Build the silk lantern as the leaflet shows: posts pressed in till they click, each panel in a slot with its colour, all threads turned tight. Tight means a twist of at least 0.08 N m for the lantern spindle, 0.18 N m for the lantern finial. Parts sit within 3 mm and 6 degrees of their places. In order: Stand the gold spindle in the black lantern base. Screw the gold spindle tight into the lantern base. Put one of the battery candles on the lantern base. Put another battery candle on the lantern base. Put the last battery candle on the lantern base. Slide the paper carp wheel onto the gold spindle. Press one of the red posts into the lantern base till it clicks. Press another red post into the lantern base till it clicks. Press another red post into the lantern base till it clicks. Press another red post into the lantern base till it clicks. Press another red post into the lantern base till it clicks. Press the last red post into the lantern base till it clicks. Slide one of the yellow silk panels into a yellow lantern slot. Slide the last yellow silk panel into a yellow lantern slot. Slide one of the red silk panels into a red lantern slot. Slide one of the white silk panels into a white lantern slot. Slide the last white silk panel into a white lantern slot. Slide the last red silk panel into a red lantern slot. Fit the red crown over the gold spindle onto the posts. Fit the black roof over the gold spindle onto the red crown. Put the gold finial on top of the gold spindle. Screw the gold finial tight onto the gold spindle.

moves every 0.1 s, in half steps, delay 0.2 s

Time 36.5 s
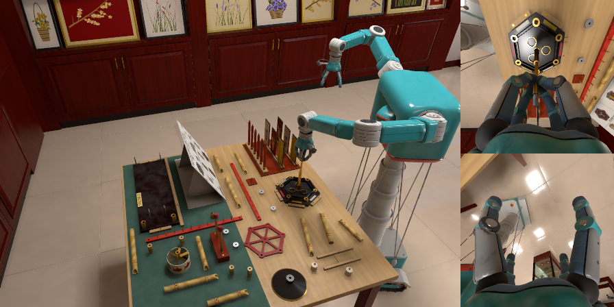C536 R646706707500600500585500552126t500427623i572500623m500572623r428500623e709652744 L582740566500600501434501425000t500506622i509500623m500492622r495500622e624668508

L502496497500618500500
L502496497500618500500
L502496497500618500500
L501496496500618500500e502498497
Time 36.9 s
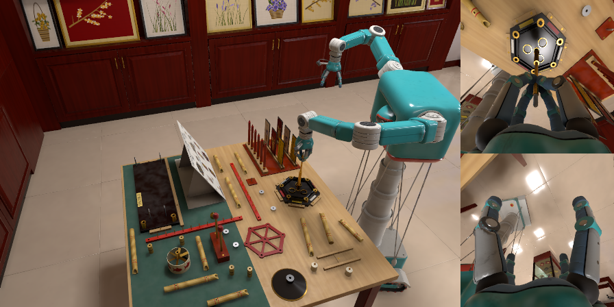C536 R646706707500600500585500552126t500427623i572500623m500572623r428500623e709652744 L583740567501600501400500504000t500506622i508500623m500492622r495500622e624670508

L501496496500618503500
L501496496500618503500
L499496494500618500500
L498496496500618500500
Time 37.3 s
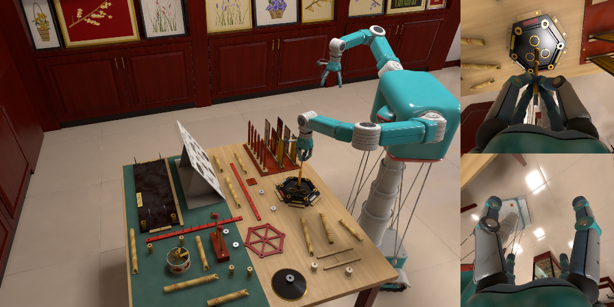C536 R646706708500600500585500552126t500427623i572500623m500572623r428500623e709652744 L583740567501600501431500573000t500506622i508500623m500492622r495500622e624671508

L498496496499618502500
L498496496500618503500m501537465
L497496498500616500500t501474479m501536465
L497496498500616500500t501474479m501536465
